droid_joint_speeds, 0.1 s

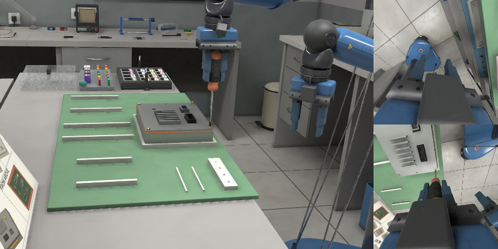R joints -33 49 46 0 -96 121, 601 119 1060, 0 0 -100, -100 -3 0, 30. L joints 10 -4 111 0 -107 40, 400 270 967, 0 0 -100, 76 -65 0, 50. Torso joints 832. Base. Camera 919 1241 1342, -21 -92 -34, -98 20 5

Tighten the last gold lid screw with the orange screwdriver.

[0.00, -0.01, 0.16, 0.00, -0.15, -0.03, 0.99, 0.00, -0.01, 0.02, 0.00, 0.00, 0.00, 0.47, 0.001, 0.000, 0.000, 0.00]
